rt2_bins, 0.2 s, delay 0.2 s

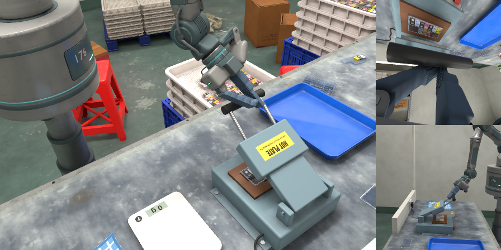R 671 -85 260, 69 -20 -69, 50 83 26, 0. Camera 663 -768 762, -19 74 -64, 98 20 -6

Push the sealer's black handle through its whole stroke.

0 140 115 147 138 137 128 255
